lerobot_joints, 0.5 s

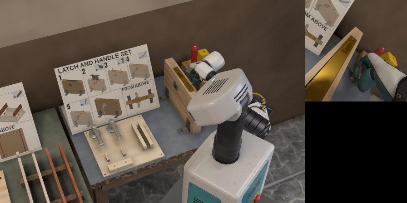R joints 13 51 70 39 -53 18, 454 -645 119, 0 0 -100, 87 -50 0, 0, tips 17 40 106, 20 51 107, 7 44 67, -10 42 59, -22 41 54. Torso joints 401. Base. Camera -276 672 1498, 42 -57 -71, -81 -59 0
{"j1.pos": 12.8, "j2.pos": 51.2, "j3.pos": 69.8, "j4.pos": 38.8, "j5.pos": -53.4, "j6.pos": 17.9, "grip.pos": 0, "thumb_x.pos": 17.3, "thumb_y.pos": 39.7, "thumb_z.pos": 106.1, "index_x.pos": 19.7, "index_y.pos": 50.5, "index_z.pos": 107.4, "middle_x.pos": 6.7, "middle_y.pos": 43.8, "middle_z.pos": 66.6, "ring_x.pos": -9.7, "ring_y.pos": 41.6, "ring_z.pos": 59.3, "little_x.pos": -21.5, "little_y.pos": 40.6, "little_z.pos": 53.7, "t1.pos": 401.2, "forward.pos": 0.0, "left.pos": 0.0, "turn_left.pos": 0.0}

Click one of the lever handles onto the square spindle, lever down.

{"j1.pos": 13.0, "j2.pos": 50.2, "j3.pos": 71.6, "j4.pos": 36.7, "j5.pos": -54.8, "j6.pos": 19.6, "grip.pos": 0, "thumb_x.pos": 18.4, "thumb_y.pos": 43.7, "thumb_z.pos": 103.9, "index_x.pos": 20.5, "index_y.pos": 46.1, "index_z.pos": 105.2, "middle_x.pos": 6.7, "middle_y.pos": 44.8, "middle_z.pos": 65.1, "ring_x.pos": -10.2, "ring_y.pos": 42.6, "ring_z.pos": 57.6, "little_x.pos": -21.6, "little_y.pos": 41.1, "little_z.pos": 52.4, "t1.pos": 401.2, "forward.pos": 0.1, "left.pos": 0.1, "turn_left.pos": 0.0}
